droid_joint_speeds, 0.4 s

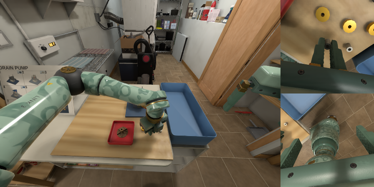R joints 138 62 -100 122 -106 124 -143, 382 -267 284, -1 0 -100, -32 -95 0, 110. L joints 101 12 -103 105 -121 92 105, 411 -6 51, 0 -1 -100, 64 -77 1, 12. Torso joints 270. Camera 178 14 493, 75 12 -65, 16 -99 0

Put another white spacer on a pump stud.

[0.00, 0.00, 0.00, 0.00, 0.00, 0.00, 0.00, 0.00, 0.46, 0.07, 0.26, -0.11, 0.38, 0.36, -0.39, 0.92, 0.000]
